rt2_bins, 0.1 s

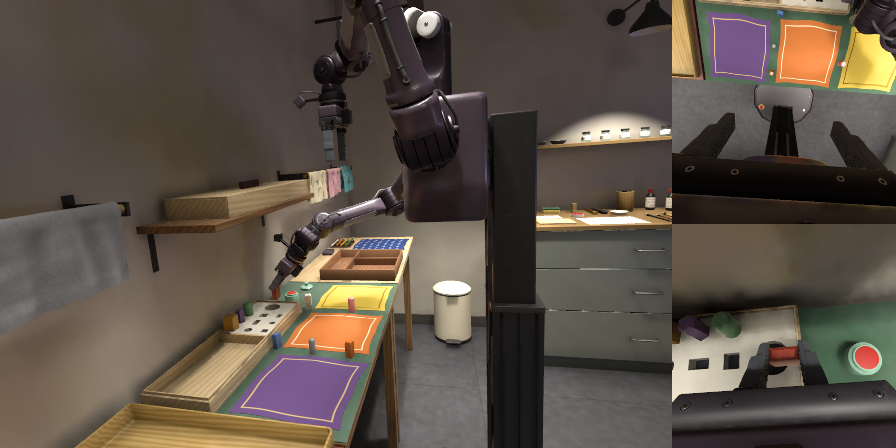R 615 -172 108, 64 0 -77, 0 -100 0, 31. L 307 20 527, 0 0 -100, 0 -100 0, 110. Base. Camera 39 978 519, 28 -95 -17, -96 -27 -7

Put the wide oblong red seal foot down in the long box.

0 129 144 128 129 127 130 252 128 128 128 128 128 128 0 128 128 128
